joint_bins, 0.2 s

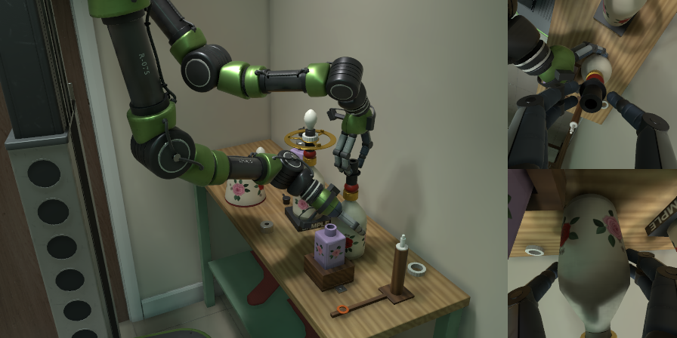R joints -22 1 70 -61 -53 -36, 579 -116 93, 66 18 -73, -26 97 0, 84, tips 0 -50 145, 12 51 146, -12 51 146. L joints -38 33 64 -32 -82 -114, 584 -112 256, -7 -4 -100, 88 47 -8, 39, tips 0 29 145, 12 -27 147, -12 -28 146. Torso joints 776. Base. Camera 90 -1108 792, 21 87 -44, 97 -25 -3

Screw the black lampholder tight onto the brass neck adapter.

128 128 128 128 128 128 141 128 128 128 128 128 128 128 128 128 128 144 100 127 91 199 80 128 128 128 128 128 128 128 128 128 128 128 128 128
